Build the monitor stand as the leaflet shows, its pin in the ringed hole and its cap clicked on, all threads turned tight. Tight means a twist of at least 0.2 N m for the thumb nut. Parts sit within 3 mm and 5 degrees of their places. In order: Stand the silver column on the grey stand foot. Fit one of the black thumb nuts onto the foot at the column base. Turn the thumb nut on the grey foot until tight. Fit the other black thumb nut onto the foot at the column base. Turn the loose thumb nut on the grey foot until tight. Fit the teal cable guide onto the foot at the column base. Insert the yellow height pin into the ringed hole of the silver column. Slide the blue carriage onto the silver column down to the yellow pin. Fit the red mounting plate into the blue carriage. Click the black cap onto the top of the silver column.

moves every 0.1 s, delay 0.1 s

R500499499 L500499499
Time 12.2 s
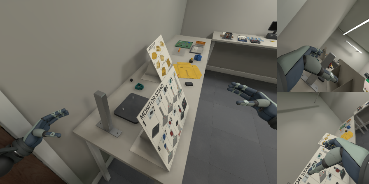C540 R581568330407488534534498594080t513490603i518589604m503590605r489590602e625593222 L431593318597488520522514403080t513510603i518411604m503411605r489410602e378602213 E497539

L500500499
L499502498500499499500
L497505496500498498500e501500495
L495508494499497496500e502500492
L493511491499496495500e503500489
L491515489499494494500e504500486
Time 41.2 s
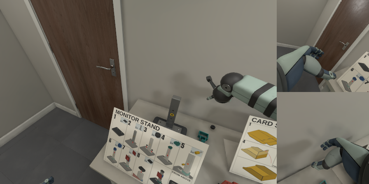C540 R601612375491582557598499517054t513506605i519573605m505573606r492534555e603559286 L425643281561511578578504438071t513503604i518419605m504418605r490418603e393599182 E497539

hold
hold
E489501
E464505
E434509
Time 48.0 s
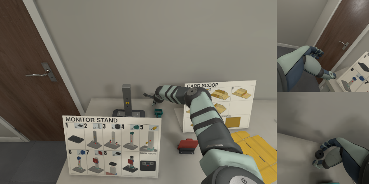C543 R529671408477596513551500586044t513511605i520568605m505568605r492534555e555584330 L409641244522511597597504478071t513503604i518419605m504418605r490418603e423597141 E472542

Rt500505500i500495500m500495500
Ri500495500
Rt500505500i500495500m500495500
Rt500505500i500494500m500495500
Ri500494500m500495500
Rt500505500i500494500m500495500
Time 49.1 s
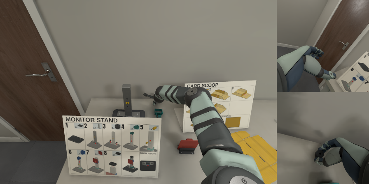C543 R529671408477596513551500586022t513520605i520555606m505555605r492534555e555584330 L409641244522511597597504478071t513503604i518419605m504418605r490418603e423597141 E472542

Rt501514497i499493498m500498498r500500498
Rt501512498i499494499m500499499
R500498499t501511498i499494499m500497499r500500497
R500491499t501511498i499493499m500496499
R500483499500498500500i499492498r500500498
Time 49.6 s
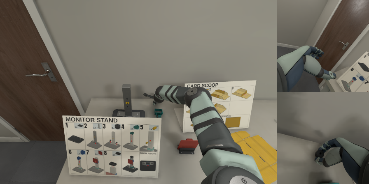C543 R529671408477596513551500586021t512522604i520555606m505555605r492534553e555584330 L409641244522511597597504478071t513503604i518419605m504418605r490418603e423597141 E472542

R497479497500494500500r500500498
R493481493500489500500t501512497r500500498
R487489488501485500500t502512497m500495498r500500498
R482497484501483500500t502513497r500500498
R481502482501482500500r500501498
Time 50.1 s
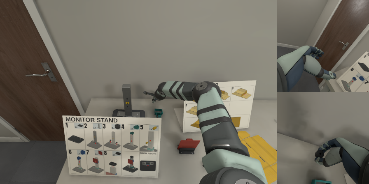C543 R526663405476596510538499593020t512521604i520554606m506555605r492534550e561577330 L409641244522511597597504478071t513503604i518419605m504418605r490418603e422597141 E472542

R482502482501482500500i499492498m499495498
R484500483500482500500r500501499
R485497484500482500500t502514496r500501499
R487495483500482500500i498492497
R487492483500483500500i498491497r500501499
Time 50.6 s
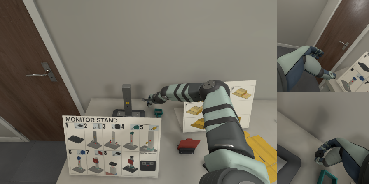C543 R516664396474597503505498600020t512521604i521554606m505554605r492535548e566575328 L409641244522511597597504478071t513503604i518419605m504418605r490418603e422597141 E472542

R488491482500483500500
R487489482500482500500t502515496e510495496
R486489481499482500500e509495496
R485489480499482500500m500494498
R483493481499483500500
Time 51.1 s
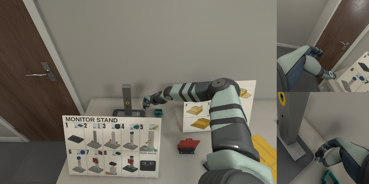C543 R509659386475597494473499596020t512522604i520554606m505555605r492536547e571571326 L409641244522511597597504478071t513503604i518419605m504418605r490418603e422597141 E472542

R483499484499485500500
R485505489499488500500
R488508495500492501500
R494505498500496501500
hold
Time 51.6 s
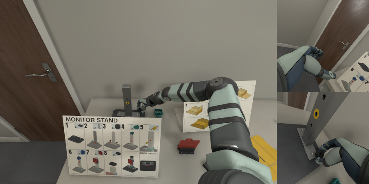C543 R501660379478597487450500587020t512522604i520554606m505554605r492536547e569571327 L409641244522511597597504478071t513503604i518419605m504418605r490418603e423597141 E472542

hold
R497501499
R494503499501500500500
R493504499501500501500
R494503499
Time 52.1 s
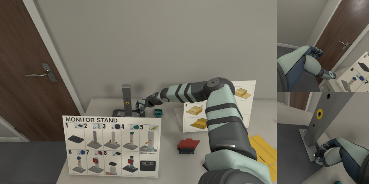C543 R499661379477597487449499586020t512522604i520554606m505554605r492536547e567572328 L409641244522511597597504478071t513503604i518419605m504418605r490418603e422597141 E472542

hold
R499500499
hold
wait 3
R500501500
R500504500
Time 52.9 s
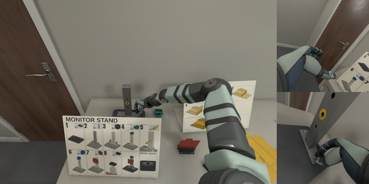C543 R498662379476596488449498586020t512522604i520554606m505554605r492536547e566573328 L409641244522511597597504478071t513503604i518419605m504418605r490418603e423597141 E472542

R500505499
R501505499i499490497m500495498
R501503499
hold
hold
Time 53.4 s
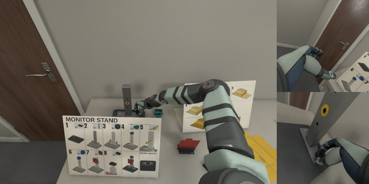C543 R498664379477596488449498586020t513522604i521554606m505554605r492536547e565574329 L409641244522511597597504478071t513503604i518419605m504418605r490418603e422597141 E472542

R500499499501500501500
hold
hold
R501501499
R501503499
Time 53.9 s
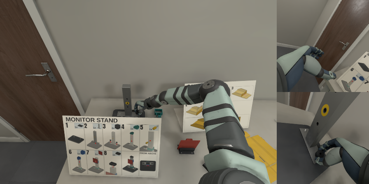C543 R497664379476596489449497586020t512521604i521553605m505554605r492536547e565575328 L409641244522511597597504478071t513503604i518419605m504418605r490418603e422597141 E472542

R500502499500504500500
R500500499500508500500
R501500499500513500500
R501500499500516500500t504514497i498490497
R500500499500517500500
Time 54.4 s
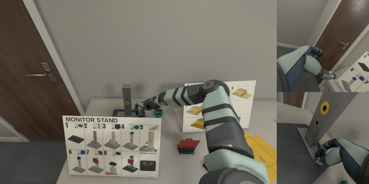C543 R497665379474596491459498591020t512522604i521553605m505555605r492536547e565575329 L409641244522511597597504478071t513503604i518419605m504418605r490418603e422597141 E472542

R500500499500516500500
R500500499500513500500
R500500499500509500500
hold
hold
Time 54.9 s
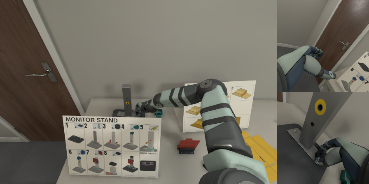C543 R498665379473596498483498599020t512521605i521553605m505554605r492536547e563574329 L409641244522511597597504478071t513503604i518419605m504418605r490418603e422597141 E472542

hold
Rt502508498i499495498m500498499
Rt500499500i500499500m500499500
Ri500501500m500501500
hold
Rt501500500i500501500m500502500
Rt500499500i500502500
Rt500495500i500505500m500505500
Ri500508500m500505500r500499504
Rt500498500i499506500r500498505
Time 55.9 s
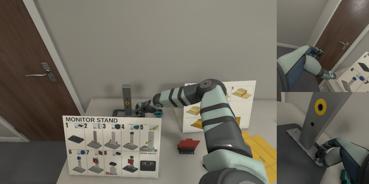C543 R497665379473596498484498599026t512518605i521556606m505557605r492536547e562574329 L409641244522511597597504478071t513503604i518419605m504418605r490418603e423597141 E472542

Rr500498506
Rt501502500r500499505
hold
R503499500500501499500
R506498501499501499500
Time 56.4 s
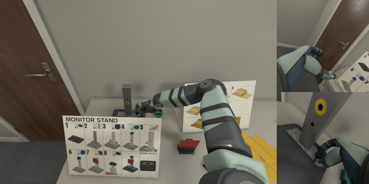C543 R497665379473596498484498599032t513516605i520562606m505561605r492534554e562574329 L409641244522511597597504478071t513503604i518419605m504418605r490418603e423597141 E472542

R510497501498500499500
R514498501e511501497
R511499505
R505500512
R489500512
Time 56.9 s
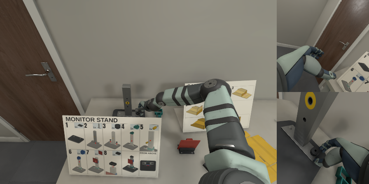C543 R502664380474597496485500599032t513517605i520562606m505561605r492534555e565574328 L409641244522511597597504478071t513503604i518419605m504418605r490418603e422597141 E472542

R468500503
R466499487
R478498471
R503499474t513508501
R532500488t504503500
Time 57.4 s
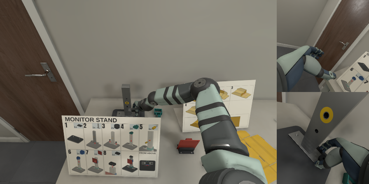C543 R492664378474597496484500599034t510514605i520562606m505561605r492534555e557574330 L409641244522511597597504478071t513503604i518419605m504418605r490418603e422597141 E472542

R536499508t501501500m500499500
R522501524t499499500
R494499525i499495499e484507505
R467499510i500499500
R465500490
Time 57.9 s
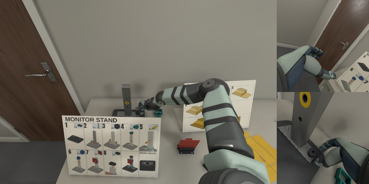C543 R500664383474597496484500599032t513517605i520562606m505562605r492534555e562574329 L409641244522511597597504478071t513503604i518419605m504418605r490418603e421597141 E472542

R478499472t509504500
R506500474t511509500
R533499488t503503500
R536499508t500501500
R522501524
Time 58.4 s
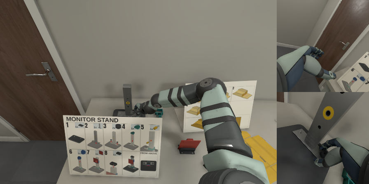C543 R498664375474597497484499599036t514517604i520563606m507568607r492534555e565573329 L409641244522511597597504478071t513503604i518419605m504418605r490418603e423597141 E472542

R494499525i499495499
R466499510
R465500490e478504505
R479498472t509504501
R506500474t511509501i500501500
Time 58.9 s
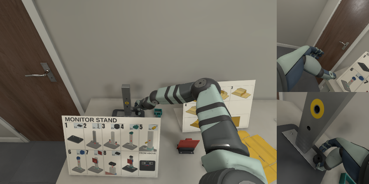C543 R494665381475597496484500599039t504510604i520561605m506562605r492534555e557575330 L409641244522511597597504478071t513503604i518419605m504418605r490418603e422597141 E472542

R533500488t503503500
R536499508t500501500
R522501524t499499500m498493498
R494499525i499495500
R467499511
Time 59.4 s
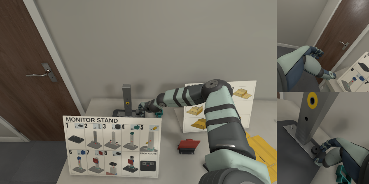C543 R503665380474597496485500599032t513517605i520563605m505562605r492534555e565574328 L409641244522511597597504478071t513503604i518419605m504418605r490418603e422597141 E472542

R465499490i500499500
R478499471
R506500474t511509501
R534500489t503503500e533499492
R536499509t500501500m500499500e526501493
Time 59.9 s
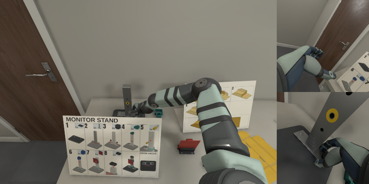C543 R495665375474597496484500599034t513516605i520561605m505563605r492534555e561574330 L409642244522511597597504478071t513503604i518419605m504418605r490418603e423597141 E472542

R521501524i499499500m500493499e505503498
R494499524m500498500e482505506
R467499510e470504507
R465499490
R478498472t509504500
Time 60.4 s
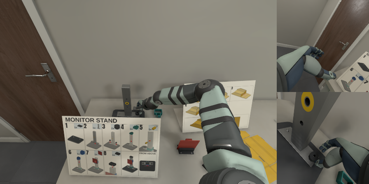C543 R497665383475597496485500599036t504513604i520562605m505562605r492534555e559575330 L409641244522511597597504478071t513503604i518419605m504418605r490418603e422598141 E472542

R505498474t511508500
R534500488t503503500
R536499509t500501500
R522501524
R494500525i499495499
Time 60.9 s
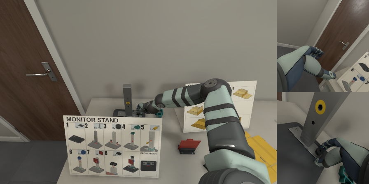C543 R502665377474597496484500599035t514517604i521566606m505564606r492534555e567573328 L409641244522511597597504477071t513503604i518419605m504418605r490418603e423597141 E472542

R467500510i500499500
R465499490
R478498472t509503501
R505499474t513508501e517500497
R533500488t504503500
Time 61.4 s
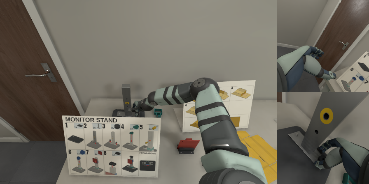C543 R492664378474597496484500599035t510514604i520562606m505562605r492534555e557574330 L409641244522511597597504478071t513503604i518419605m504418605r490418603e423597141 E472542

R537499504t500501500
R524501512m499493498
R507500512i499494499
hold
Ri500499500
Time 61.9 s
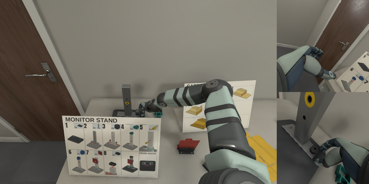C543 R503665379474597496485500599032t513517605i520562606m505562605r492534555e566574328 L409641244522511597597504478071t513503604i518419605m504418605r490418603e422597141 E472542

hold
Ri500501500
R500500504
R499501512
R487501512
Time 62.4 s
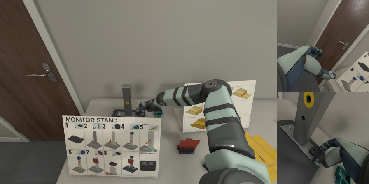C543 R503665380474597496485500599032t513517605i520562605m505561605r492534555e565574328 L409641244522511597597504478071t513503604i518419605m504418605r490418603e422597141 E472542

R469500503
R467499487
R478499471t510503501
R502500473t514507501
R532500488t505503500
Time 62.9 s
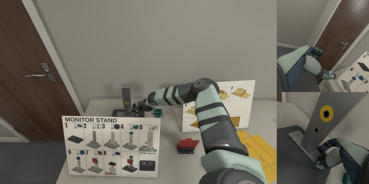C543 R492665378474597496484500599035t509514605i520562605m505561605r492534555e557574330 L409641244522511597597504478071t513503604i518419605m504418605r490418603e422597141 E472542

R536499508t501501500m500499500
R522501524t499500500m499493499e505505499
R494499525i499495500e485507504
R468499510i500498500
R465499490i500499500m500501500
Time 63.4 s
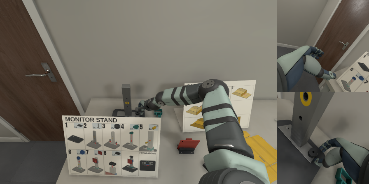C543 R500665383474597496484500599032t513517605i520562605m505561605r492534555e562575329 L409641244522511597597504478071t513503604i518419605m504418605r490418603e421597141 E472542

R478498472t509504501m500501500
R505500474t511508501
R533500488t503503500
R536499508t500501500
R522501524t499500500m498492499
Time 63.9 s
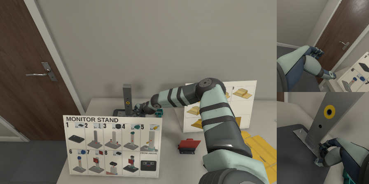C543 R498664375474597497484499599036t514517605i520563606m507569607r492534555e564573329 L409641244522511597597504478071t513503604i518419605m504418605r490418603e423597141 E472542

R494499525
R467499511m500499500
R465500490
R478499472t509504500e497499500
R505500474t512509500e518499496
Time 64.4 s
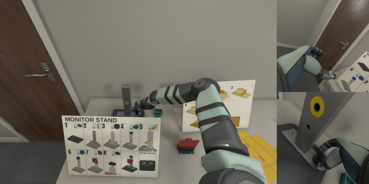C543 R494665381475597495484500599039t503510604i520562605m505561605r492534555e556574330 L409641244522511597597504478071t513503604i518419605m504418605r490418603e422597141 E472542

R533499488t503503500
R536499507
R521501522t499499500
R494499522t499499500
R469499510
